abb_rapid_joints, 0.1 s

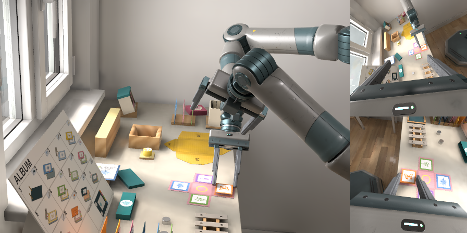R joints 80 56 -117 121 55 -23 16, 525 -157 25, 28 59 -76, 90 -43 -1, 53. L joints 71 29 -44 87 -78 89 -70, 656 56 338, -7 -73 -68, -84 41 -36, 128. Torso joints 667. Base. Camera 1132 1141 784, -29 -89 -36, -95 29 6
T_ROB_R: MoveAbsJ [80.4,56.3,-116.8,120.5,54.7,-23.4,15.7], vmax, fine, tool0;
T_ROB_R: g_MoveTo 53.4;
T_ROB_L: MoveAbsJ [71.1,28.9,-44.2,87.2,-77.5,89.0,-69.7], vmax, fine, tool0;
T_ROB_L: g_MoveTo 128.0;
Set_torso [667.3];
Set_base [0.0,0.0,0.0];

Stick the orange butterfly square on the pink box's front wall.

T_ROB_R: MoveAbsJ [78.5,56.4,-115.8,120.0,52.5,-23.0,16.5], vmax, fine, tool0;
T_ROB_R: g_MoveTo 49.4;
